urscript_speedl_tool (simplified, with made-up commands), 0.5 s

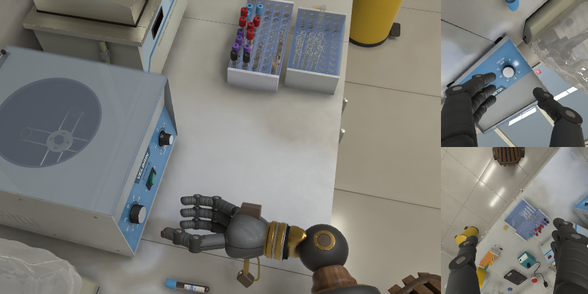R 285 357 687, 0 100 0, -84 0 -54, 126, tips 0 -75 145, 23 74 147, 0 74 147, -23 74 147. L -72 697 270, -96 13 24, -26 -67 -69, 65, tips 0 42 145, 23 -40 147, 0 -40 147, -23 -40 147. Camera 809, -1 86 52, 100 1 0

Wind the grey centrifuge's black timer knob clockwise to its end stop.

right: speedl(in_tool([0.000, 0.000, 0.000, 0.00, 0.00, 0.00]), a=5)
right: rq_move(0)
right: set_thumb([0.000, 0.000, 0.000])
right: set_index([0.000, 0.000, 0.000])
right: set_middle([0.000, 0.000, 0.000])
right: set_ring([0.000, 0.000, 0.000])
left: speedl(in_tool([0.013, -0.030, 0.123, 0.02, -0.01, 0.00]), a=5)
left: rq_move(159)
left: set_thumb([0.000, -0.009, -0.002])
left: set_index([0.000, 0.005, -0.002])
left: set_middle([0.000, 0.005, -0.002])
left: set_ring([0.000, 0.005, -0.002])
